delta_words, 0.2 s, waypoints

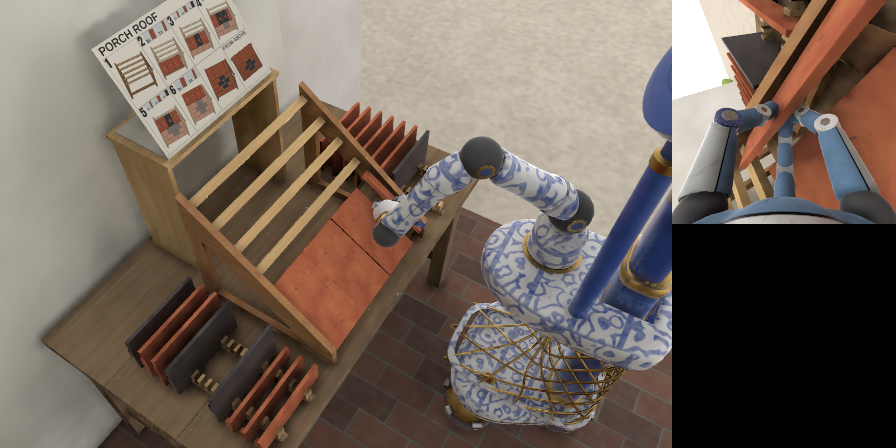R 148 1313 1142, 13 53 84, -67 67 -32, 4, tips 0 -15 146, 3 6 145, -6 6 143. Base. Camera 2173, -1 78 63, 100 1 0

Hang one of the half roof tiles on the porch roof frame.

R left 4 down 10 away 1 tipaway 1 cw 1 open 27t500529480i469478467m527482474 B500500500
